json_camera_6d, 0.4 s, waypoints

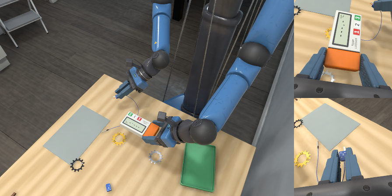R -115 -19 923, -75 59 29, -36 -74 56, 15. L 17 121 787, -64 11 76, 51 -68 53, 65. Base. Camera 820, 1 -61 -79
{"right": {"position": [-0.115, -0.019, 0.923], "rotation": [-0.548, -0.319, -0.773, -0.363, -0.742, 0.563], "gripper": 0.015}, "left": {"position": [0.017, 0.121, 0.787], "rotation": [-0.581, -0.721, -0.377, 0.506, -0.684, 0.526], "gripper": 0.065}, "base": [0.000, 0.000, 0.000]}

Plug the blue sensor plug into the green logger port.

{"right": {"position": [-0.068, -0.021, 0.900], "rotation": [-0.397, -0.143, -0.907, -0.738, -0.538, 0.408], "gripper": 0.000}, "left": {"position": [0.005, 0.102, 0.801], "rotation": [-0.581, -0.722, -0.376, 0.506, -0.682, 0.527], "gripper": 0.056}, "base": [0.000, 0.000, 0.000]}
